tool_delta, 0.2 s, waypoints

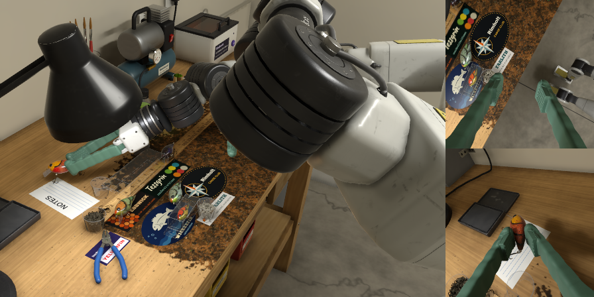R -248 598 841, -84 51 -20, -17 10 98, 16. L 98 494 784, 4 94 35, 100 -1 -10, 50. Camera 671, 5 54 84, 100 -9 0

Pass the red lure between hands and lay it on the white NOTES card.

R500500500500500500493 L500500500
